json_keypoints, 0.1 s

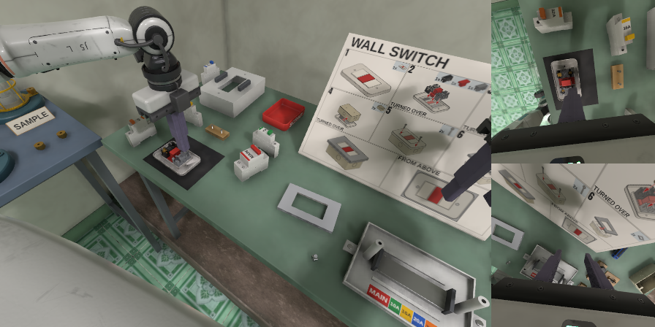R 513 -222 122, 0 0 -100, 27 -96 0, 58. L 454 353 58, 0 0 -100, 98 -22 0, 0. Base. Head 25 48. Camera 141 34 456, 60 29 -74, 43 -90 0
{"right": {"points": [512.3, -222.3, 242.3, 502.3, -184.7, 122.2, 523.3, -260.0, 122.4]}, "left": {"points": [454.3, 353.3, 178.2, 464.1, 350.6, 58.2, 444.6, 355.0, 58.2]}, "base": [0.0, 0.0, 0.000], "head": [0.441, 0.838]}

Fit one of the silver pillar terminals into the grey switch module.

{"left": {"points": [454.4, 353.2, 175.7, 464.1, 350.6, 55.7, 444.6, 355.0, 55.7]}, "head": [0.439, 0.838]}
